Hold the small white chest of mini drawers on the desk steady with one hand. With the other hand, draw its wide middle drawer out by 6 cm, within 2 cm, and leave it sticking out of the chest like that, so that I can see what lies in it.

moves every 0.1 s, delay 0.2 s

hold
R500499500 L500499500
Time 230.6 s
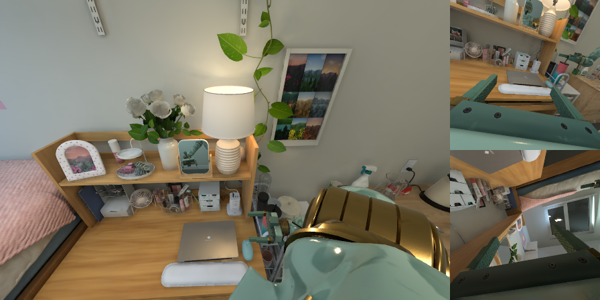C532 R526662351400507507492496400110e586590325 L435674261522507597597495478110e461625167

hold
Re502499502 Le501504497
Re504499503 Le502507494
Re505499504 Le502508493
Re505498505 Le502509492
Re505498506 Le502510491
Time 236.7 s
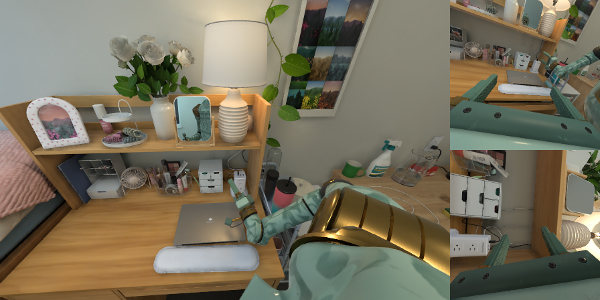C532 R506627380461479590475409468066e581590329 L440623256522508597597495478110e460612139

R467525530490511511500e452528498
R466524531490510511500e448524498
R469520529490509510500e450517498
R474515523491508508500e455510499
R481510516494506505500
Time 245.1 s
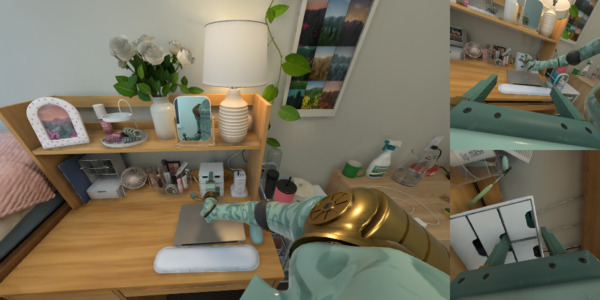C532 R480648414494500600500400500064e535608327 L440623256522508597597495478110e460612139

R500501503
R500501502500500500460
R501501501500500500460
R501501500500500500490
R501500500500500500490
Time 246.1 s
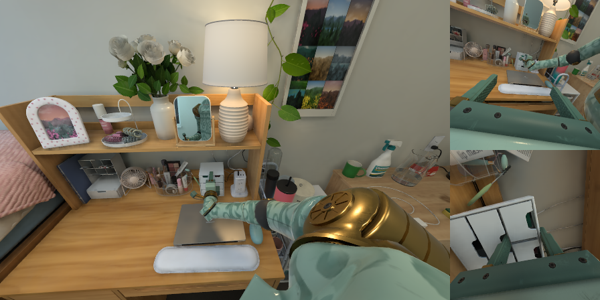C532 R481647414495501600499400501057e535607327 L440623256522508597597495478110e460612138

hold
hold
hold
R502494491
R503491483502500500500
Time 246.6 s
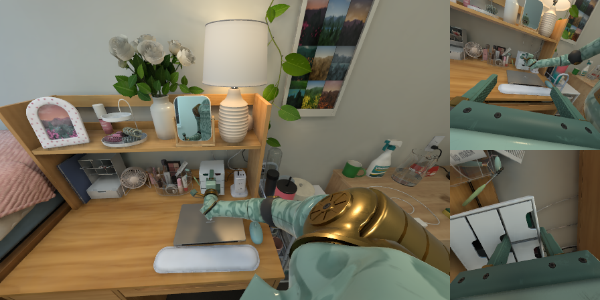C532 R481643413495501600499400501057e540606329 L440623256522508597597495478110e460612138

R503488475
R503487468
R501490461
R499495457502499501500
R494498454502498501500
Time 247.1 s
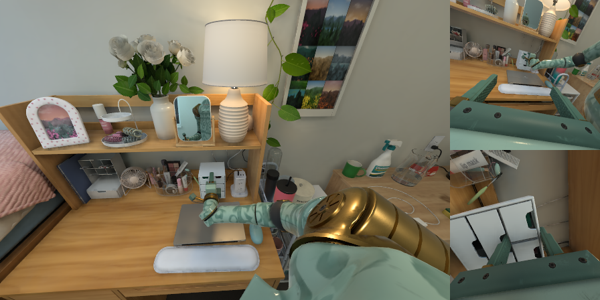C532 R483639401495501600499400501057e547608327 L440623256522508597597495478110e460612138

R489498455e502511485
R483499456501497500500e496511485
R479499457501496500500e493511484
R478500458502496501500e490511483
R477500458502496501500e487512483
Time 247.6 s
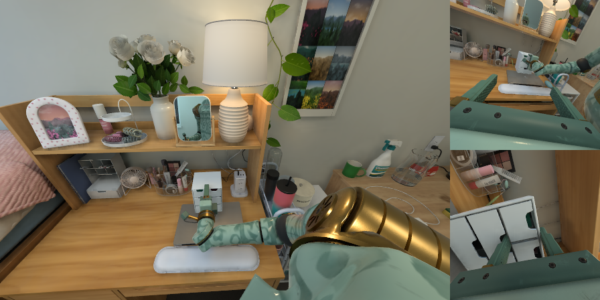C532 R478639378491501600499400501057e551614319 L440623256522508597597495478110e460612138

R476501459501496500500e486511483
R476501460501496500500e485510483
R480502464501496500500
R484502469501497500500
R488502477501498500500
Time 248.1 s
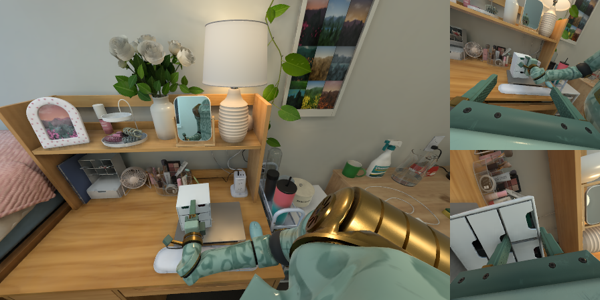C532 R466640357484500599500400500057e545620310 L440623256522508597597495478110e460612139

R492501484
R496500491
R499499497
hold
hold
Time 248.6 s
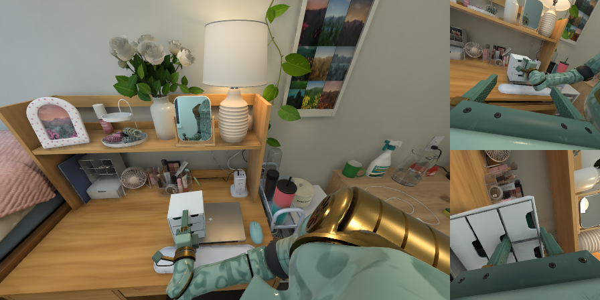C532 R461641348482500598499400500057e541622304 L440623256522508597597495478110e460612139

R500499500502499501500
R500501500
R501503500
R500504500
R500504499
R500504499
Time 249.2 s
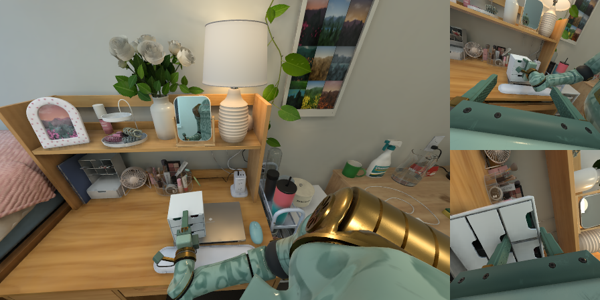C532 R461642348481499598500400499057e541622304 L440623256522508597597495478110e460612139

R501504500
R500499500501500500500
R501499500
hold
R501499500
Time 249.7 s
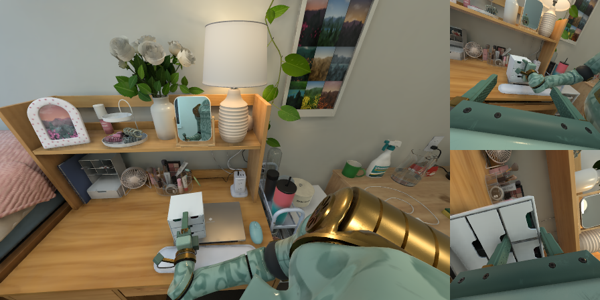C532 R461644348481499598500400499057e540623304 L440623257522507597597495478110e460612139

hold
hold
R500499500501500500510
R501500500499501500507
hold
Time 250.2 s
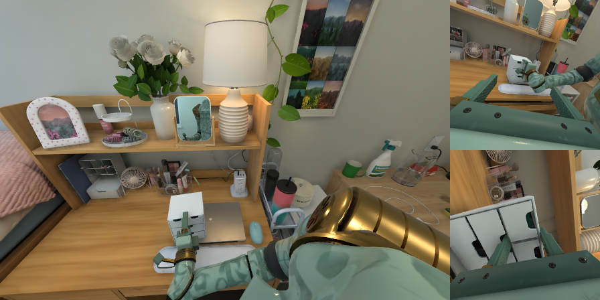C532 R461644348481499598500400499057e540622303 L440623256522508597597495478110e460612139

R501501500500500500500
R500500500
hold
hold
hold
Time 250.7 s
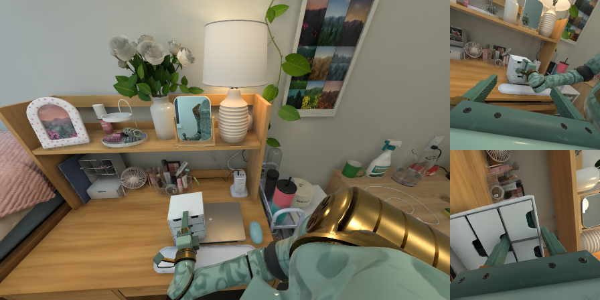C532 R461644348481500598500400500064e540623303 L440623256522508597597495478110e460612139

hold
R501499499 L501500513500505500487
R501498496 L503501528501510501473
R501499492 L503503542500514502500
R502500487 L503503549499516503487e457519552
R504500481 L503503552497516505500e457514559
R505500477499500500496 L503503554495515506487e458508563
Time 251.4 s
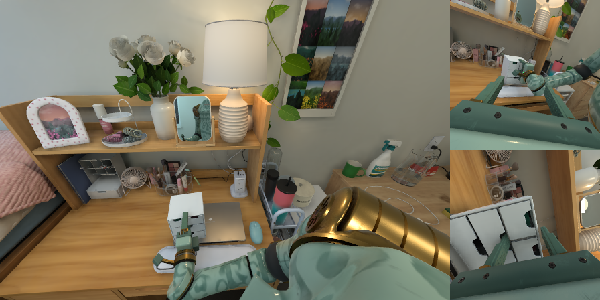C532 R461643347482500598500400500064e540623302 L441624264531507595595496469083e449617148

R505505482496498500500 L502502554493513508500e461502564
R504510490492497500497 L502502554492512509487e466496565
R504512495489496499500 L502502554491510511500e471490565
R503511496489496499496 L502502554491508512487
R502508497489496499500 L501502554491505513500
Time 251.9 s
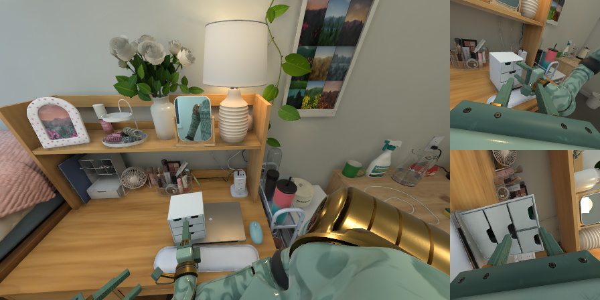C532 R464645338479506598499400506057e544624298 L442626295555520581582502443044e429621181

R501506497489496499497 L502502554491504514493
R501505498489496499500 L503502555492502516500
R501505498489496499500 L505503555493500517500
R500504498489496499500 L507503555495498518500
R500504497489496499500 L509502553497496518500
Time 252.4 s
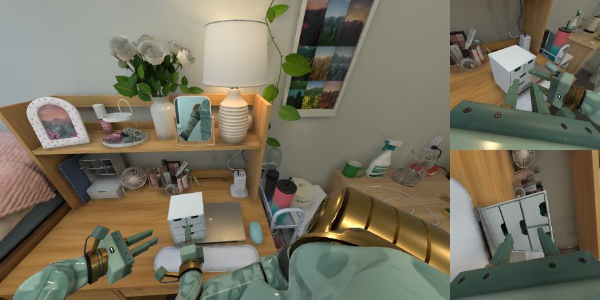C532 R465650336473526593496403526050e549623300 L443627323556545570574510434024e421611213

R502505496490497499500 L511502547500496517500
R503506495492497499497 L512501539502497515500
R503506494494498500500 L510500527502498511500
R503506494496499500500 L508499517502498507500
L505499509502499504500
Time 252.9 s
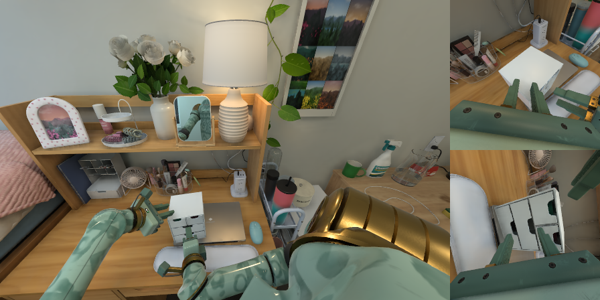C532 R465653334468543584492410543047e553622303 L447629349538561569571529436024e429598238

R501501498 L503500505
R500500499
hold
R500500500
hold
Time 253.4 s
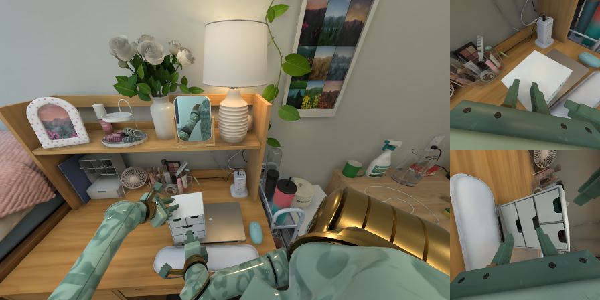C532 R466654332467546582492412546047e555621302 L450629354533562571570535437024e432595243

hold
L500501500
L500506500
L500512500
L500514500
L501513499
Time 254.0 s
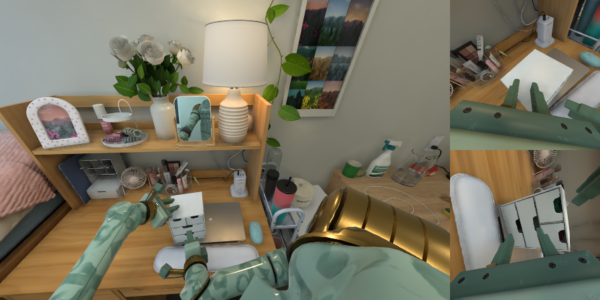C532 R466655333467546582492412546047e555622302 L450630354532562571570535438024e433595243

R500499500499499500500 L500511499
L500512499
R500500501500500500500
R500501501 L500512500498499502500
hold
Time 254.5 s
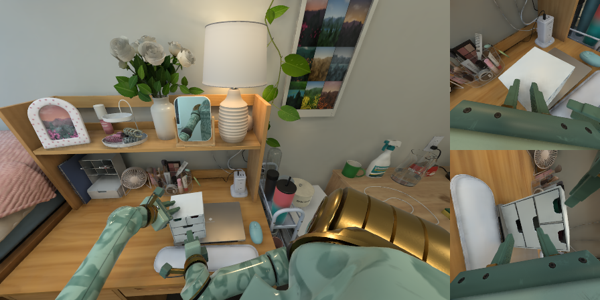C532 R466654333466546582491412546047e555621303 L449633355533561572570535438023e434596243

hold
R498503508
R495506513
R494508515e494497511 L500510500
R495508514 L500509500
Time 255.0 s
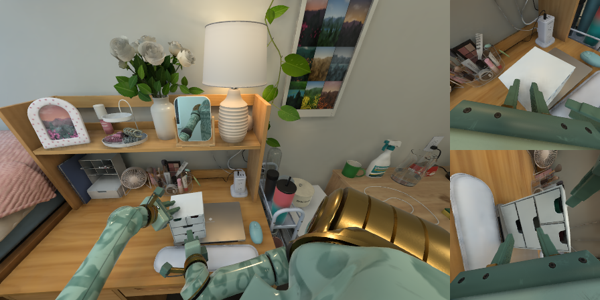C532 R466655334467546582491412546047e554621304 L449633355533561572571535439023e434596243

R495507513 L500508500
R496506512 L500507500
R496505510
R497504509
R497504507
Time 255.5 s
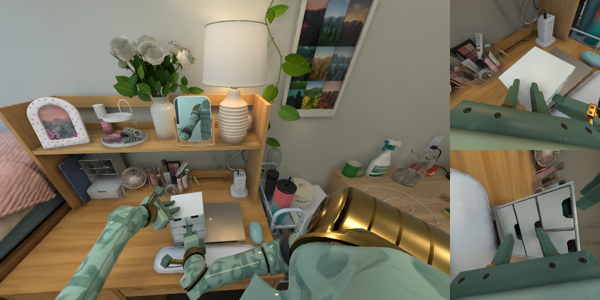C532 R463659341466546582491412546047e551620307 L449633354532561572571535439023e434596243

R498503507
R498502504
hold
hold
hold
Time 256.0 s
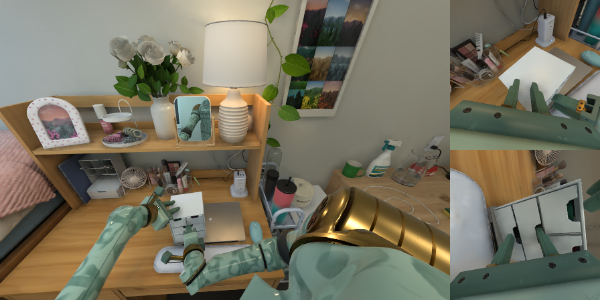C532 R462661344466546582491412546047e550620309 L449633354532561572571535438023e434596243

R501500498
R502500494
R502501490 L500507499
R503501486
R503502481
R504502479
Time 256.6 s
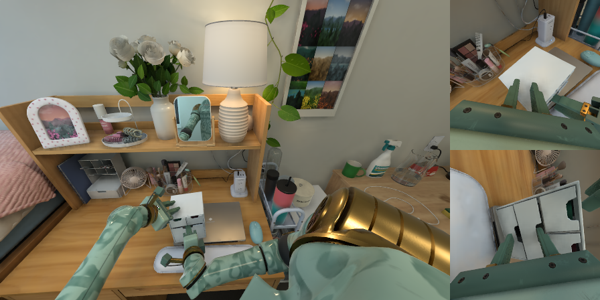C532 R462660341466546582491411546048e550620308 L450633354532561572571535439023e434596243

R504502479
R503502480
R503502482
R502502485
R502502489
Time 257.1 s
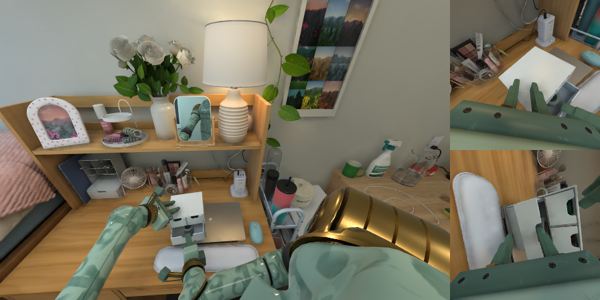C532 R464660333467545583492411545048e552622302 L450633354532561572571535439023e434596243

R501502492
hold
R500502497
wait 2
R499492495e500500501 L500499500
R498482493501500500500e499500499 L499491499
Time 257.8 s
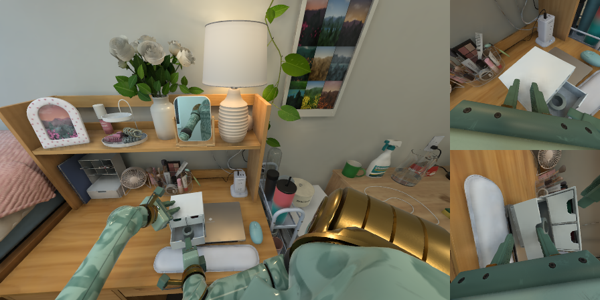C532 R465660329467545583492411545048e552623299 L449633354532561572571535439023e434596243

R495473496507502501500e493503494 L493478495
R493470498513505501479e486505489 L486468490500501500514
R490470500516506501500e481505489 L477469486
R488471502517506502481e479503492 L471471485500500500532
R488474505517506502500 L468474484
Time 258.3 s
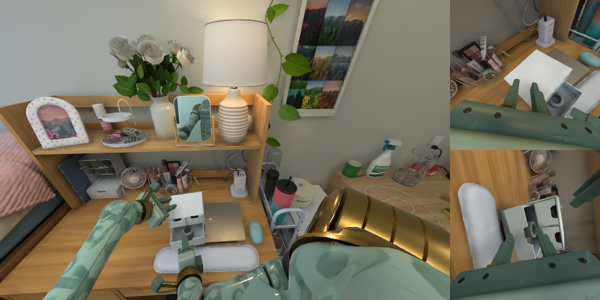C532 R463651327469538587493408538033e550624297 L447625352532562571570535438029e429595241

R489477507517506502500 L467477483500500500525
R491482509515505502500 L465480482
R493488510513504501500 L464482483500500500524
R496493509509503501500 L470486486
R498496507505502501500 L478490489
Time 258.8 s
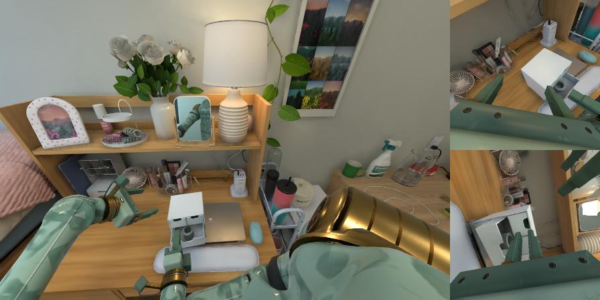C532 R457638330478509597499400509014e539625294 L430612343531562572570535438086e417593234

R500499504 L489494494
R500500503 L497497498
hold
hold
hold
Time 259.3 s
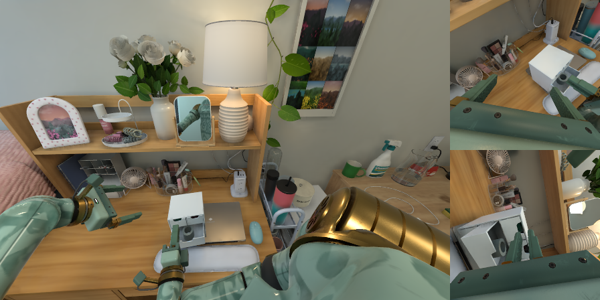C532 R456636333481500598501400500014e536625295 L420607339532562572570535438110e412591230

hold
hold
R498499507
R497498515
R496498519 L500500500
R497499518
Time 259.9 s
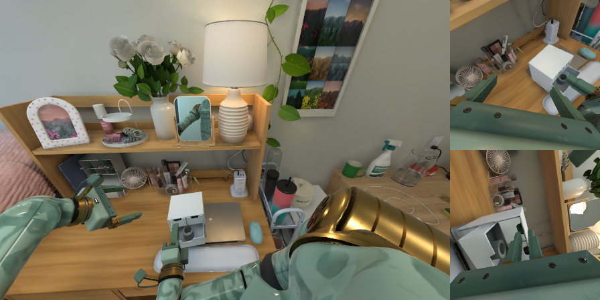C532 R455636335481500598501400501014e536625296 L420608339532562571570535438110e412591230

R497500517
R498500516
R498500514
R498499512
R498500508
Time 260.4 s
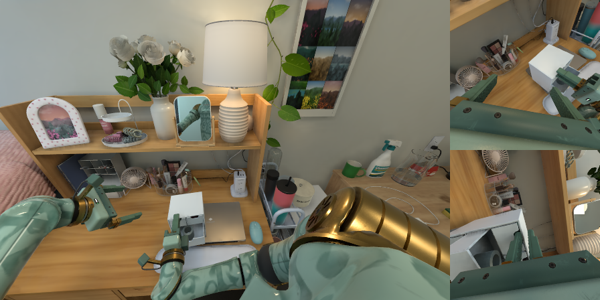C532 R454636344481500598501400500014e534623301 L420608339532562571570535438110e412591230

R500501504501500499495
R500502501
R500501500500500500500
R500500499
hold
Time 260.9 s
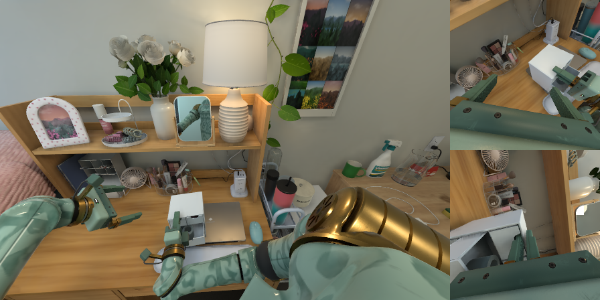C532 R453637347481500598500400500007e534622303 L420608339532562571570535438110e412591230

R500500499500500500493
hold
hold
R501495500
R502490500
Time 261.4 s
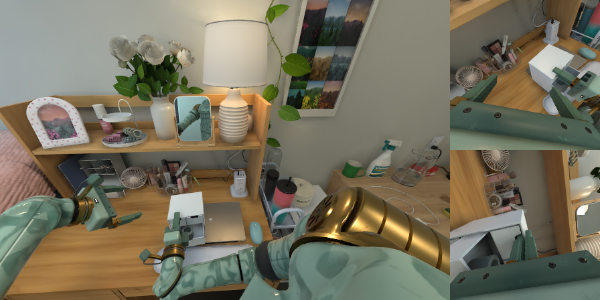C532 R453637347481500598500400500003e534622302 L420608339532562571570535438110e412591230

R503485498e504498506
R504484495
R503488496
R502494498
hold
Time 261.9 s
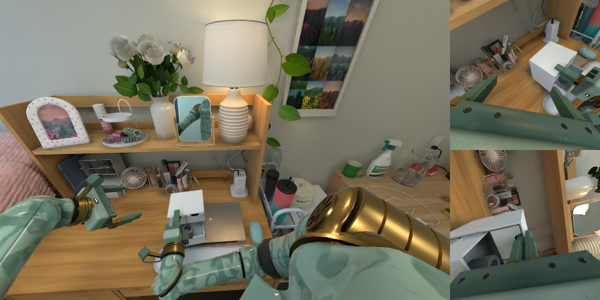C532 R454632346481502598500400502004e535622304 L420608339532562571570535438110e412591230

hold
R504499507
R509499516502501500500
R515499525502502500500
R518500531502503499500
R520499536501503499500
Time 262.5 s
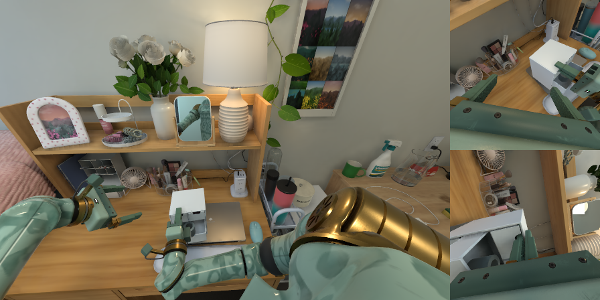C532 R456631349481501598500400501004e537621306 L420608339532562571570535438110e412591230

R521499540501503499500e514490521
R522498542501503500500e513488522
R522498543502504500500e512488520
R520497542501504500500e508488518
R519498542501504499500
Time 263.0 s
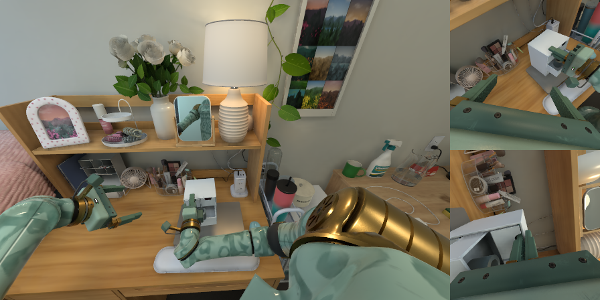C532 R466632369486501599500400501004e544617315 L420608339532562571570535438110e412591230

R516497544501504499500
R512498545501504499500
R506498545
R501498546
R498499546501501499500
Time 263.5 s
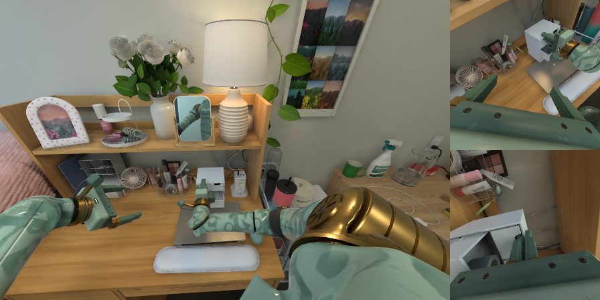C532 R474632392493500600500400500004e546611324 L420607339531562571570535438110e412591230

R498501544
R497507537
R496511528
R495513516
R495513507
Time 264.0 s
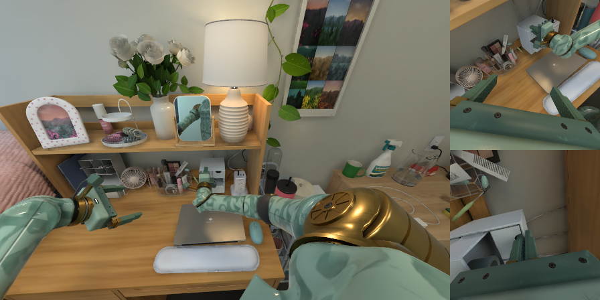C532 R474634416494499600501400499004e536604330 L420608339531563571570535438110e412591230

R497508501
R499502499
hold
hold
hold
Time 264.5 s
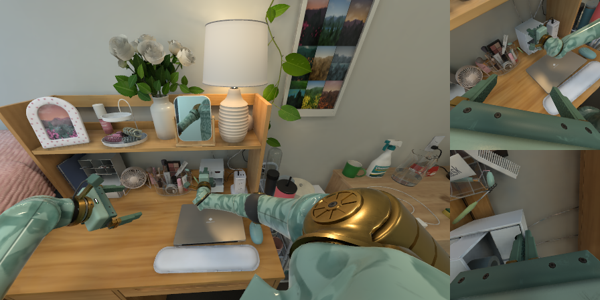C532 R472639421494500600500400500004e527603330 L420608339532563571570535438110e412591230

hold
R500497498
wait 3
R501499499
R501501499
R500503499
